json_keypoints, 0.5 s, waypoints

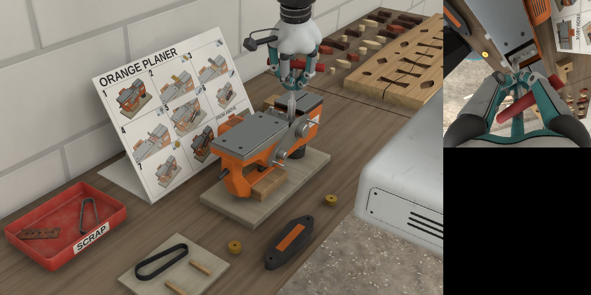R 474 -156 251, 3 -14 -99, 13 -98 14, 5, tips 0 -7 145, 9 -3 147, 8 10 148, -5 11 148, -9 0 146. Base. Camera 0 673 698, 53 -65 -54, -78 -63 0
{"arm": {"points": [470.5, -139.0, 369.3, 472.0, -143.4, 248.7, 475.2, -168.0, 252.3], "thumb": [0.0, -6.9, 145.0], "index": [9.0, -3.0, 147.5], "middle": [8.2, 9.7, 147.9], "ring": [-4.9, 11.1, 147.6], "little": [-8.6, 0.2, 146.3]}, "base": [0.0, 0.0, 0.000]}

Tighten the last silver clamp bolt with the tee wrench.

{"arm": {"points": [473.7, -141.2, 370.9, 473.9, -136.1, 249.4, 473.0, -174.7, 254.0], "thumb": [0.0, 10.8, 132.7], "index": [-20.0, 9.3, 121.4], "middle": [-14.7, -15.4, 122.9], "ring": [11.1, -17.8, 122.6], "little": [18.4, 4.2, 125.3]}, "base": [0.1, 0.0, 0.000]}
